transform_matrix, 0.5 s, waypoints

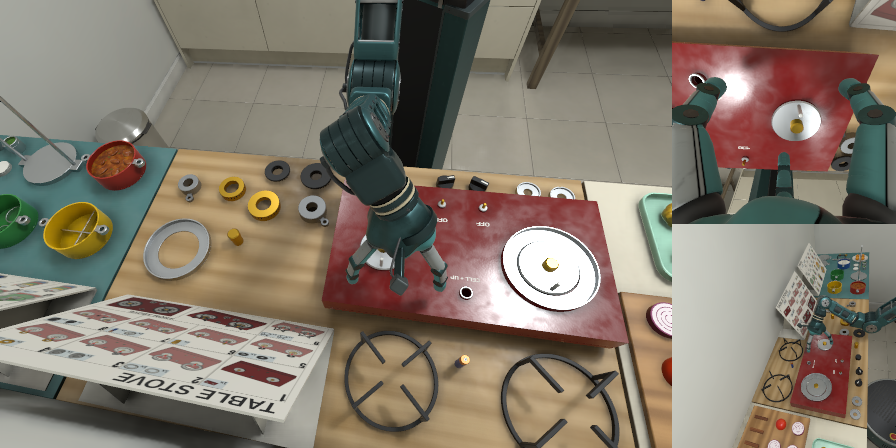R 462 318 113, 0 1 -100, 8 -100 -1, 140, tips 0 -80 153, 67 39 154, -67 39 154. Base. Camera 680 435 654, -33 -38 -87, -65 75 -8
matrix: 0.997 0.077 -0.003 0.462 0.077 -0.997 0.008 0.318 -0.002 -0.008 -1.000 0.113; gripper: 0.140; thumb: 0.000 -0.080 0.153; index: 0.067 0.039 0.154; middle: -0.067 0.039 0.154
base: 0.000 0.000 0.000

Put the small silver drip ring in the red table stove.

matrix: 0.894 -0.448 0.001 0.549 -0.448 -0.894 0.000 0.203 0.001 -0.001 -1.000 0.112; gripper: 0.148; thumb: 0.000 -0.082 0.153; index: 0.070 0.041 0.153; middle: -0.071 0.041 0.152
base: 0.000 0.000 -0.001
